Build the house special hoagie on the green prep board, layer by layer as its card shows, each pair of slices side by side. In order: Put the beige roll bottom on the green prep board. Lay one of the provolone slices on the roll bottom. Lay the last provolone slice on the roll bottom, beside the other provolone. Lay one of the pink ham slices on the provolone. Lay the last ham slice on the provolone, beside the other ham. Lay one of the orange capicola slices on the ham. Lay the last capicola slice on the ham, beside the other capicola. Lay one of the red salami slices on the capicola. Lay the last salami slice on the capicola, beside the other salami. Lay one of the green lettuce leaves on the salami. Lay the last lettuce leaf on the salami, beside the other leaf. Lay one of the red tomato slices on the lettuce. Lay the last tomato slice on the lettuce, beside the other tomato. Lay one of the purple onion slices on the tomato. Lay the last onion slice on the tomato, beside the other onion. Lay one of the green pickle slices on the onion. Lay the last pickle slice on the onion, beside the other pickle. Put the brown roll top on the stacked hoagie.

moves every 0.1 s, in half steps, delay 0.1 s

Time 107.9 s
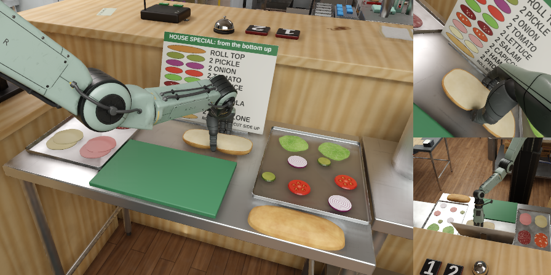C533 R515647475501600501518499598062t520514649i527595650m505595650r484593646e453569387

Rt499504500r500497500
Rr500497500
Rt500503500
hold
R499502498t500504500m500499500
R499494498t500505500i500498500
R500482500t500505500m500498500
R500466500t500505500i500498500
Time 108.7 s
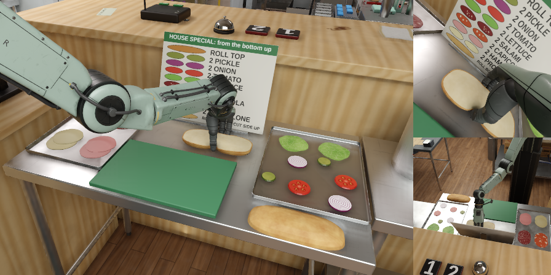C533 R514645475501600501518499598059t520515649i527594650m505593650r484590646e452570386

R499456498i500497499r500498500
R492448493t500505499m500498499r500497500
R486446485
R482460481t499499500i500502501m500502500r500506500
R486476483
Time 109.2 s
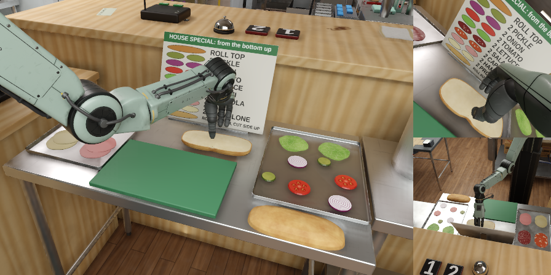C533 R512632472501600501518498598052t520520648i527592650m505592649r484589646e448575382

R491490489
hold
hold
hold
R500502500500502500500t500497500i500504500m500504500r500504500
